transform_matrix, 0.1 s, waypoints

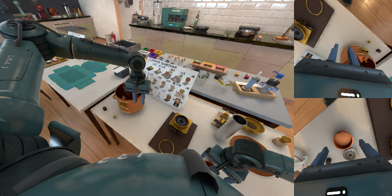R 302 -211 74, 0 0 -100, 53 85 0, 97. L 419 200 229, -6 -2 -100, -15 99 -1, 30. Base. Head 22 45. Camera 105 30 603, 66 26 -70, 37 -93 0
right matrix: -0.845 0.534 0.002 0.302 0.534 0.845 -0.002 -0.211 -0.003 -0.001 -1.000 0.074; gripper: 0.097
left matrix: -0.987 -0.146 -0.060 0.419 -0.145 0.989 -0.019 0.200 0.062 -0.010 -0.998 0.229; gripper: 0.030
base: 0.000 0.000 0.000
head: 0.381 0.780

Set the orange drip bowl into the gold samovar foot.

right matrix: -0.846 0.534 0.002 0.303 0.534 0.846 -0.003 -0.211 -0.003 -0.001 -1.000 0.061
left matrix: -0.987 -0.146 -0.060 0.420 -0.145 0.989 -0.019 0.199 0.062 -0.010 -0.998 0.229
